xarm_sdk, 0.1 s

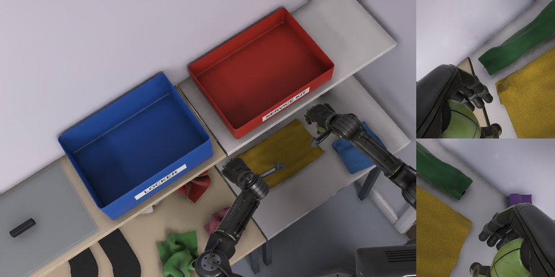R 593 -260 72, 4 0 -100, 100 -2 4, 32, tips 15 23 124, 21 70 125, 4 70 125, -12 70 122, -27 72 109. L 596 45 73, 4 0 -100, -100 0 -4, 31, tips 16 -24 124, 21 -70 126, 4 -70 125, -13 -71 122, -28 -72 109. Base. Camera 50 321 1932, 36 -13 -92, -55 -83 -10
right.set_servo_cartesian([593.5, -259.6, 72.5, 177.8, -0.1, 88.9])
right.set_gripper_position(280)
right.move_thumb(14.9, 23.3, 124.4)
right.move_index(21.1, 70.0, 125.3)
right.move_middle(4.1, 69.9, 125.2)
right.move_ring(-12.4, 70.5, 121.7)
right.move_little(-27.1, 72.3, 108.9)
left.set_servo_cartesian([596.1, 44.5, 73.5, -177.6, 0.2, -90.1])
left.set_gripper_position(275)
left.move_thumb(15.5, -23.7, 124.4)
left.move_index(21.2, -69.6, 125.6)
left.move_middle(3.9, -69.8, 125.4)
left.move_ring(-12.8, -70.8, 121.5)
left.move_little(-27.6, -72.1, 109.5)
base.move(0.0, 0.0, 0.0)

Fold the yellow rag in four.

right.set_servo_cartesian([565.0, -272.6, 74.5, 179.1, -0.1, 88.9])
right.set_gripper_position(282)
right.move_thumb(14.8, 23.4, 124.4)
right.move_index(21.0, 70.4, 125.2)
right.move_middle(4.2, 69.9, 125.2)
right.move_ring(-12.4, 70.9, 121.7)
right.move_little(-27.1, 72.4, 108.9)
left.set_servo_cartesian([567.8, 59.2, 75.6, -178.9, 0.2, -90.1])
left.move_thumb(15.4, -23.3, 124.4)
left.move_index(21.2, -69.7, 125.6)
left.move_middle(3.9, -69.8, 125.3)
left.move_ring(-12.7, -70.9, 121.5)
left.move_little(-27.5, -72.3, 109.5)
base.move(-0.1, 0.0, 0.0)
